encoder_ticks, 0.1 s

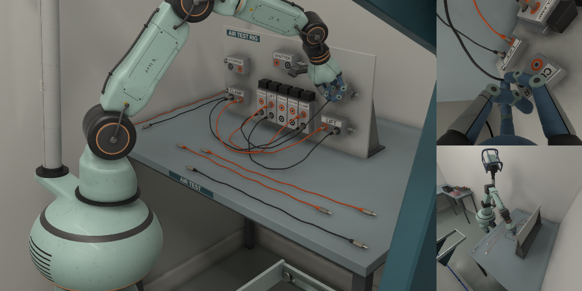R joints 22 24 82 20 42 -35, 604 -200 203, 44 1 -90, 90 3 44, 14, tips 0 28 101, 6 -5 140, -8 -4 140. Torso joints 249. Base. Camera -645 -1114 778, 59 68 -43, 74 -67 -4
2303,2321,2984,2272,2531,1648,14,0,28,101,6,-5,140,-8,-4,140,249,0,0,2048

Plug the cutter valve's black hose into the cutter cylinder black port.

2305,2310,3004,2278,2523,1640,15,0,28,102,-9,-2,133,10,0,132,249,0,0,2048
